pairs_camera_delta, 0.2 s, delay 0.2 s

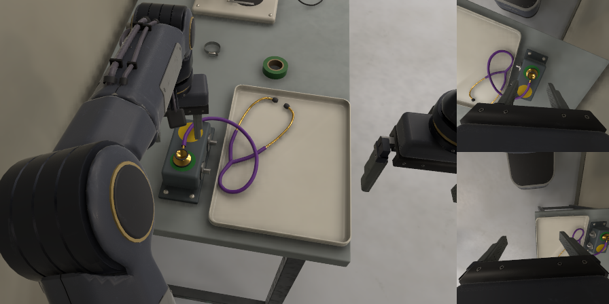R 245 46 545, -3 56 83, -99 -12 4, 110. L -90 -34 728, -2 56 83, -99 7 -8, 60. Camera 1533, 3 -56 -83

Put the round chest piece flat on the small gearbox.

R: position x=+0 y=+0 z=+0 rotation rx=+0.1 ry=+0.0 rz=+0.0 | L: position x=+1 y=-13 z=-20 rotation rx=-0.1 ry=+0.0 rz=+0.0
